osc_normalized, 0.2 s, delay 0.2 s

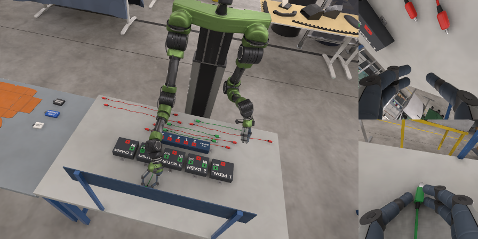R 821 -201 20, 80 -23 -55, -7 -95 31, 16, tips 0 -18 145, 12 16 147, -12 15 146. L 400 342 97, 68 15 -72, -66 56 -51, 25, tips 0 22 146, 12 -20 146, -12 -20 146. Base. Camera 1244 -17 1203, -63 -7 -78, -21 97 8

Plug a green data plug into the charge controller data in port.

[0.000, 0.000, 0.000, 0.000, 0.000, 0.000, 0.94, 0.000, 0.020, 0.000, 0.000, -0.019, 0.000, 0.000, -0.014, 0.001, 0.000, 0.000, 0.000, 0.000, 0.000, 0.000, 0.60, 0.000, 0.000, 0.000, 0.000, 0.000, 0.000, 0.000, 0.000, 0.000, 0.000, 0.000, 0.000]
